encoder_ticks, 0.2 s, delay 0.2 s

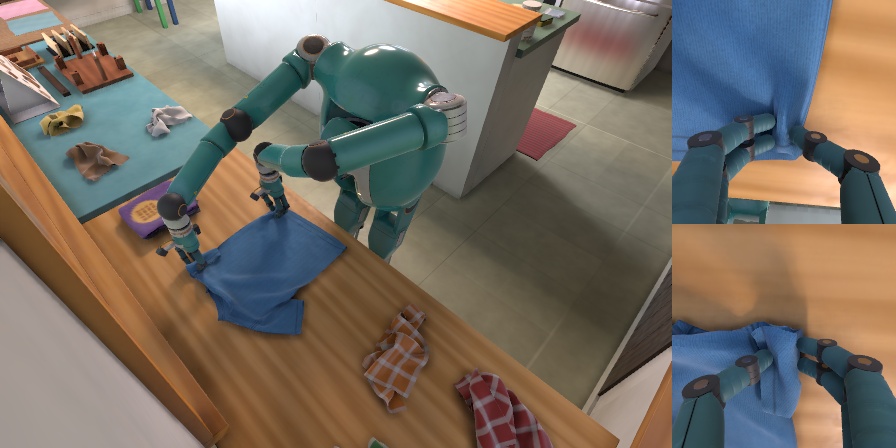R joints 78 19 -63 29 -106 77 -71, 613 -141 798, 2 2 -100, 9 -100 -1, 23, tips 0 -20 144, 12 20 146, -12 20 146. L joints 98 2 -101 82 -90 62 15, 305 -150 796, 1 0 -100, 8 -100 0, 13, tips 0 14 142, 12 -17 145, -12 -17 144. Torso joints 487. Base. Camera 806 661 1761, -46 -48 -74, -72 70 0
2935,2261,1329,2378,847,2924,1236,23,0,-20,144,12,20,146,-12,20,146,3167,2065,902,2981,1024,2758,2216,13,0,14,142,12,-17,145,-12,-17,144,487,0,0,2048

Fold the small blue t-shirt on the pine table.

2936,2257,1326,2380,844,2924,1244,0,0,2,134,12,0,138,-12,1,139,3167,2072,899,2992,1018,2753,2222,0,0,-4,137,12,0,140,-12,0,140,486,0,0,2048
